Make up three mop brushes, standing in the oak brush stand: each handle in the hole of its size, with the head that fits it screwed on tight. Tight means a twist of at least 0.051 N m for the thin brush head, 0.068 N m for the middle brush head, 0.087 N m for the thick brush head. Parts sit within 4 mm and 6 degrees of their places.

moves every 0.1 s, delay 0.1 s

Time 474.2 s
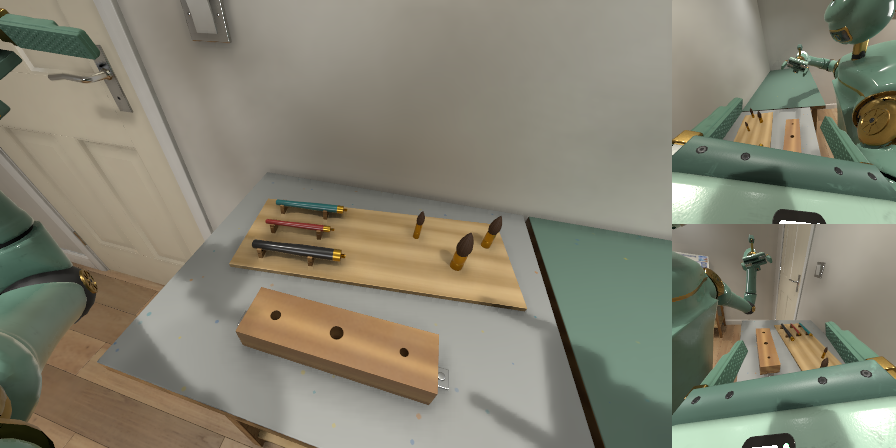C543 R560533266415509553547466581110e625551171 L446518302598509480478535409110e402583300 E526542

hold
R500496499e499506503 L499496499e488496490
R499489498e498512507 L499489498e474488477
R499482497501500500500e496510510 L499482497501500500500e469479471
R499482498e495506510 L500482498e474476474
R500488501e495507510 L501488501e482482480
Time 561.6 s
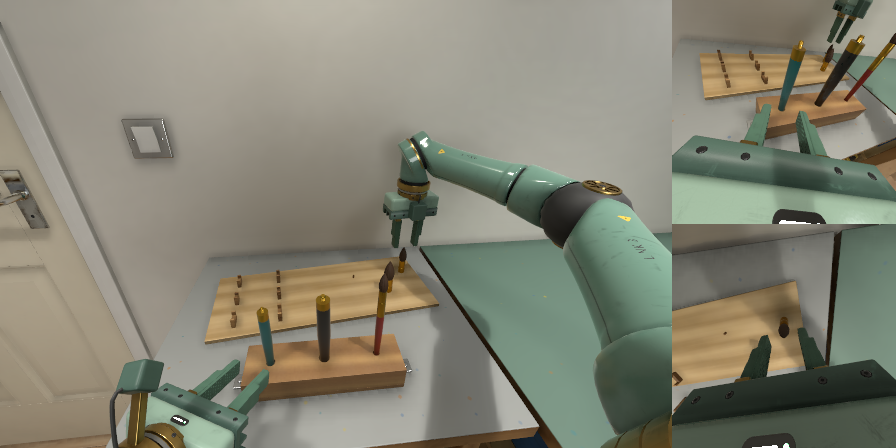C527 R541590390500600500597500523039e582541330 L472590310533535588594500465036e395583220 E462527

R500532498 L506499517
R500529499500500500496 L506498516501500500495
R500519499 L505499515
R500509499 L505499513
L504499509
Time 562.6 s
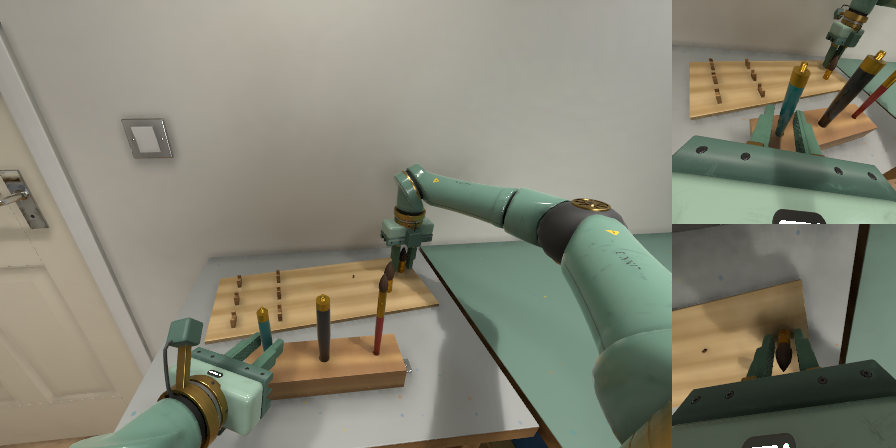C527 R541606389500600500597500523028e582547330 L476589321532534588594500466028e401581229 E462527

hold
hold
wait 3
R500498500
R500497500
R499492498500497500500
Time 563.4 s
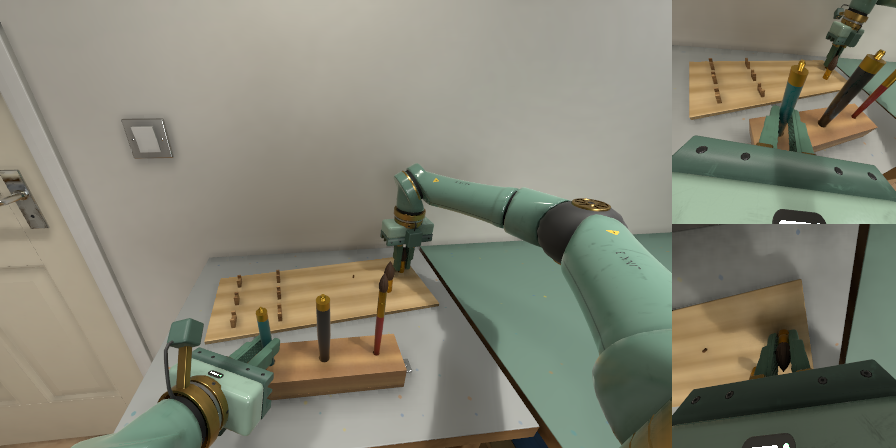C527 R541606389500600500597500523015e582546330 L476590321532534588594500466014e401581229 E462527

R497485496500491500500
R492474491500478500500
R488465488500466500500
R483462483500458500500e499480499
R477464479500454499500 Le502503499
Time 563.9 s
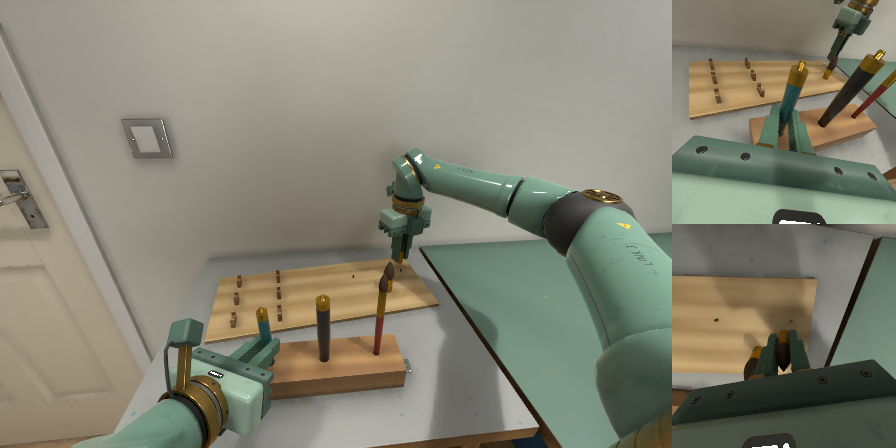C527 R538595386500600500585500552015e583542330 L476590321532534588594500466014e401582229 E462527

R470470476500453499500
R465477474500453499500
R463479473500453500500
R463480472500453500500
R462480471500453500500
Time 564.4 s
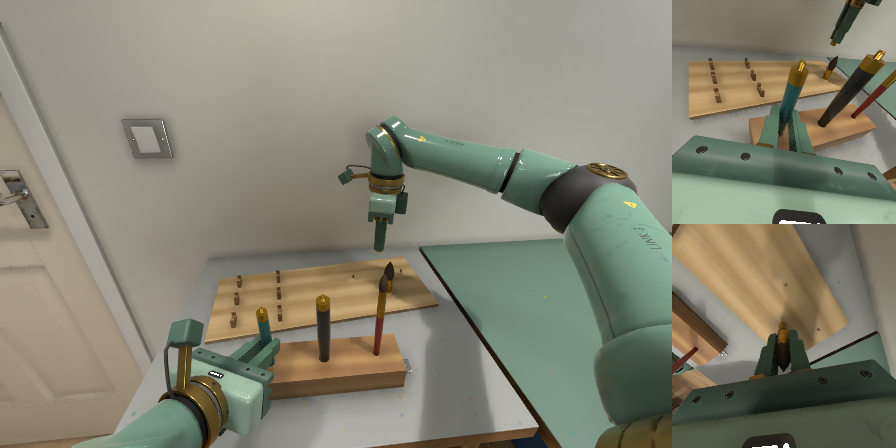C527 R521580374500600500514500599015e579534330 L476590321532534588594500466014e401583229 E462527

R461480472500453500500
R462480472500453499500
R463481471500453499500
R464483469500453500500
R466486467500452500500
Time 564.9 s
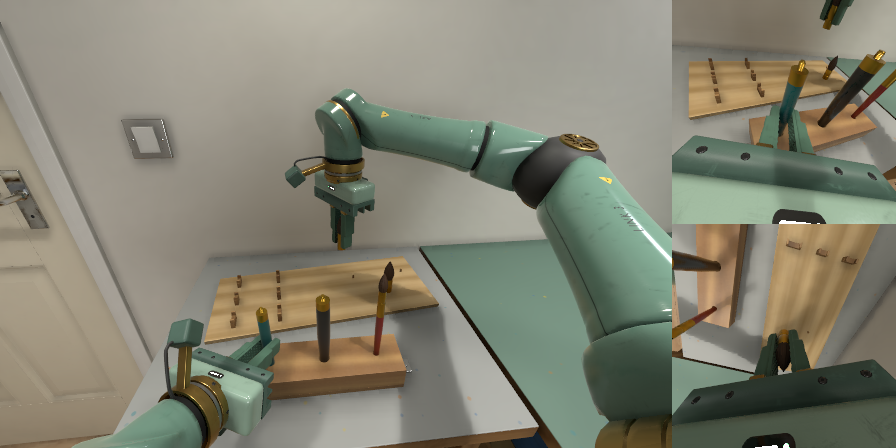C527 R501569359501600500432500573015e567525332 L476590322532534588594500466014e401583229 E462527

R470490462500452500500
R473494457500452500500
R474496455500452500500
R475497455500453500500
R477498457500454500500
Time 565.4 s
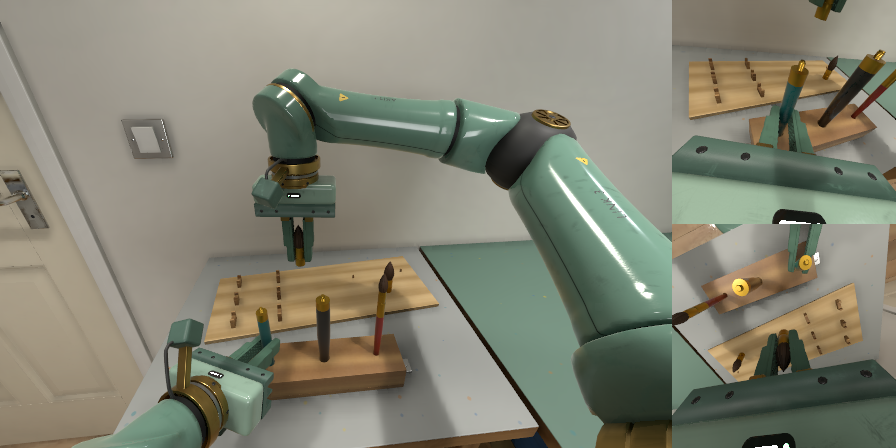C527 R484565337500600500400500490015e556519332 L476590322532534588594500466014e401583229 E462527

R479500460500458500500
R484504470500469500500
R490507482500482500500
R496506492499492501500
R499504498
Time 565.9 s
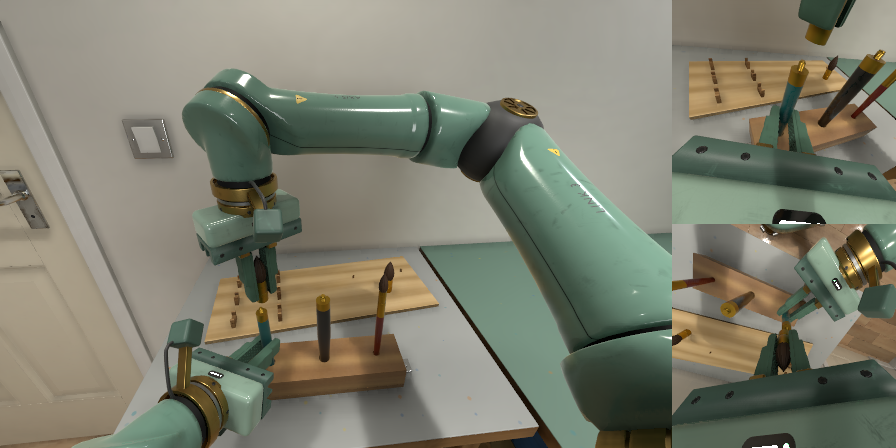C527 R475566320501600501427501432015e546517331 L476590322532534588594500466014e401582229 E462527

R501502500
R500501500500500500500
hold
hold
hold
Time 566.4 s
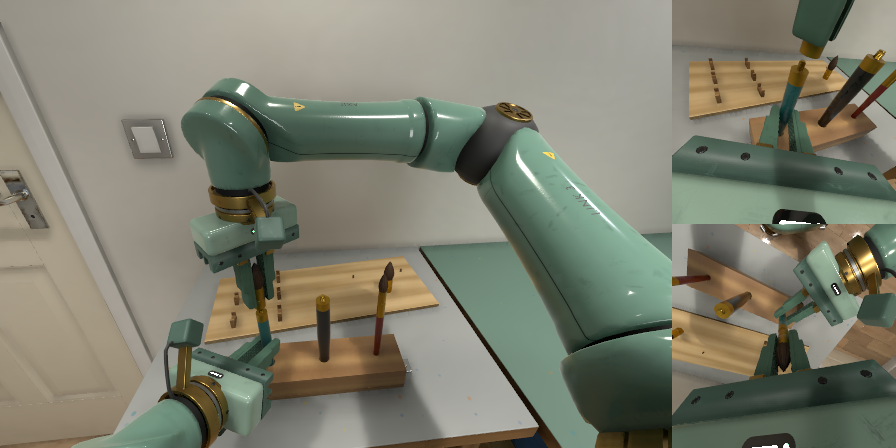C527 R474568319500600499429500430015e546518331 L476590321532534588594500466014e401582229 E462527

R501500500
R500501501
R499503502
R499505502
R500505501
R500505500
R500504499
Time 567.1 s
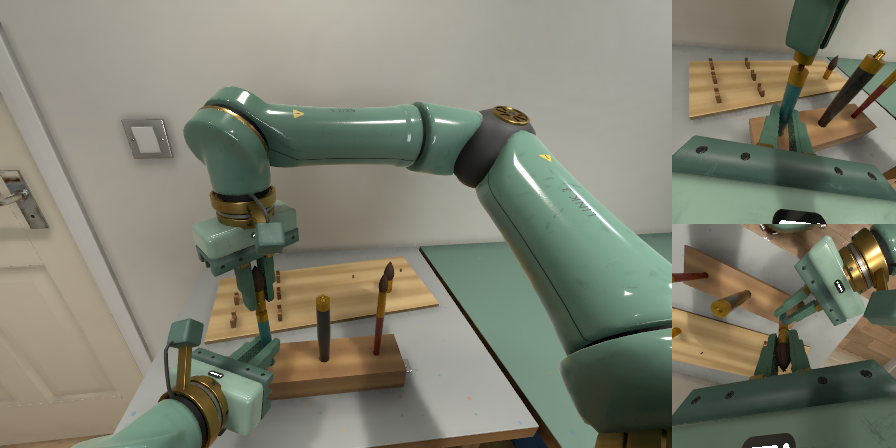C527 R474570320500600499429500430015e545519332 L476590321532534588594500466014e401582229 E462527

R500502500
R500502500 L500499500
hold
hold
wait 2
R500502500500525501500
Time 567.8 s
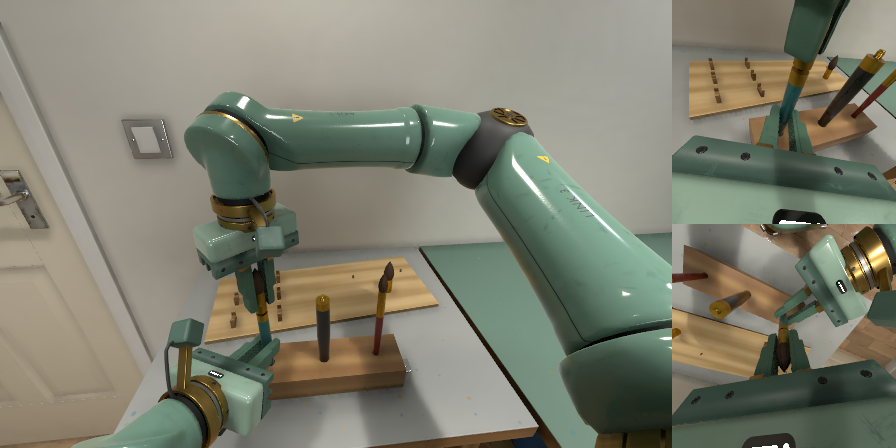C527 R474570320500600499429500430015e545519332 L476590322532534588594501466014e401582229 E462527

R500502500500550501500
R500502500499559501500
R500502499499560501500
R500502499499560501500
R499502499499560502500
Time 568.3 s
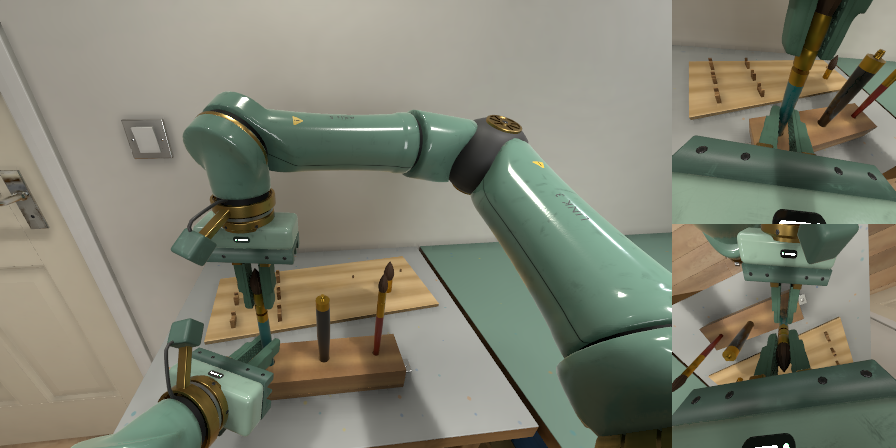C527 R474570320501600500401501515015e545521332 L476590321532534588594501466014e401582229 E462527

R499502499499560502500
R499502500499559502500
R499502500499560502500
R499502500500560502500
R499502500500560502500
